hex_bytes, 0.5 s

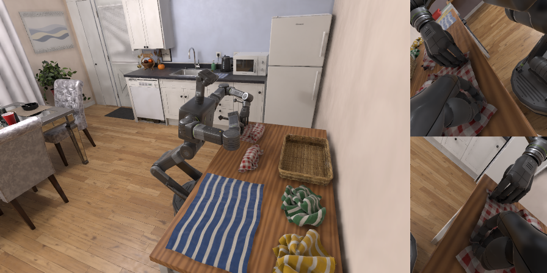R 182 801 1471, 0 100 0, 39 0 92, 0, tips 17 48 120, 21 61 123, 4 42 123, -13 51 122, -27 53 109. L 254 801 1646, 0 100 -2, 39 2 92, 0, tips 17 -61 119, 20 -72 124, 4 -43 123, -13 -57 122, -28 -59 109. Base. Camera 1674, -3 48 88, 100 6 0

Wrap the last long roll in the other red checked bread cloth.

7D1816748800800800FFF8008008008008008008008008008008008008008008007D37FB753800800800FFF800800800800800800800800800800800800800800800800800800
